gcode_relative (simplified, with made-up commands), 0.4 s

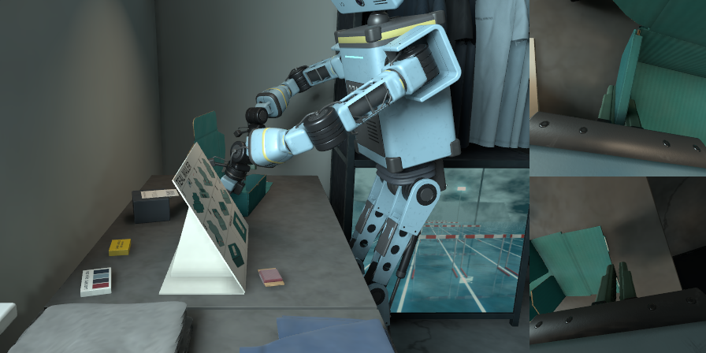R 407 -343 57, 9 19 -98, -39 -90 -21, 7. L 586 61 25, 40 -18 -90, -39 -92 0, 9. Base. Camera 703 1601 540, -17 -95 -26, -99 17 1

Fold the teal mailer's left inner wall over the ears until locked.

T1 G91 G1 X-0.1 Y0.7 Z-22.7 A0.0 B0.0 C0.0 S8.4
T2 G91 G1 X0.5 Y1.2 Z-0.2 A-1.8 B0.6 C-0.1 S4.3
